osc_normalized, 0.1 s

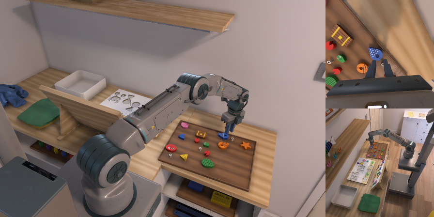R 708 -249 61, 1 0 -100, 84 -55 0, 21. Base. Camera -261 -325 861, 73 34 -59, 44 -90 2

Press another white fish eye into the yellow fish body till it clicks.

[-0.009, -0.038, -0.010, -0.003, -0.002, 0.006, 0.62, 0.000, 0.000, 0.000]
